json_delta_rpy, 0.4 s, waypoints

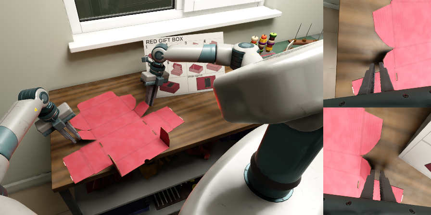R 676 -290 37, 3 28 -96, -12 -95 -28, 14. L 721 75 38, -3 -28 -96, -11 -95 28, 13. Base. Camera 35 236 751, 54 -51 -67, -69 -72 0

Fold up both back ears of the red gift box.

{"right": {"position": {"x": 7.6, "y": 57.5, "z": 20.4}, "rotation": {"roll": -8.6, "pitch": 1.2, "yaw": 0.0}}, "left": {"position": {"x": -6.5, "y": -57.2, "z": 21.5}, "rotation": {"roll": 8.6, "pitch": -0.9, "yaw": -0.3}, "grip": 0.11}, "base": {"forward": 0.0, "left": 0.1, "turn_left": 0.0}}
